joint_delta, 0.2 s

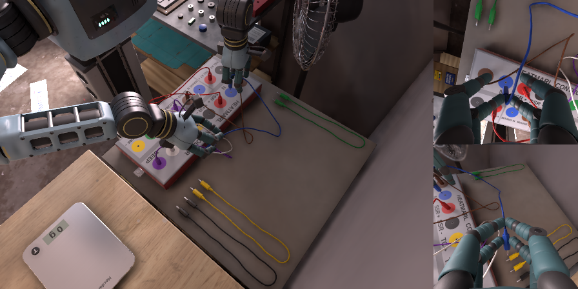R joints 101 56 -111 120 -101 34 -89, 491 -77 146, 39 56 -73, 89 -42 15, 0, tips 19 -7 131, 19 5 132, -19 13 131, -19 -11 131. L joints 119 38 -128 121 -82 63 4, 398 136 102, 4 1 -100, 34 -94 1, 44, tips 19 30 131, 19 -30 131, -19 -8 126, -19 9 126. Torso joints 732. Base. Camera 745 -328 751, -34 35 -87, 77 64 -4

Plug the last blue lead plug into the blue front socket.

R499501500499502499497500t500503499i500494497m500495499r500505498 L500501500502497499502499t500500500i500500500m500517490r500483490 B500500500
